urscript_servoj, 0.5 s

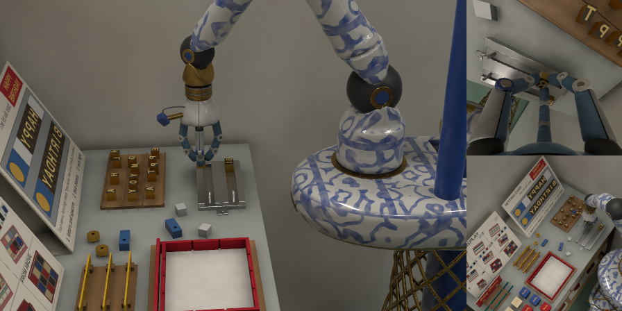R joints -3 24 -26 123 19 36 58, 417 -118 68, 1 1 -100, -6 -100 -1, 17, tips 0 -17 146, 13 8 146, -15 9 146. Torso joints 527. Base. Camera 454 1406 851, -6 -89 -46, -100 8 -2
servoj([-0.0600, 0.4224, -0.4457, 2.1492, 0.3244, 0.6280, 1.0139])
rq_move(224)
set_thumb([0.000, -0.017, 0.146])
set_index([0.013, 0.008, 0.146])
set_middle([-0.015, 0.009, 0.146])
set_torso([0.527])
set_base([0.000, 0.000, 0.0000])

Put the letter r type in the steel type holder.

servoj([0.0050, 0.3420, -0.4500, 2.3531, 0.3180, 0.5033, 0.8857])
rq_move(250)
set_thumb([0.000, -0.008, 0.142])
set_index([0.005, 0.002, 0.141])
set_middle([-0.005, 0.003, 0.141])
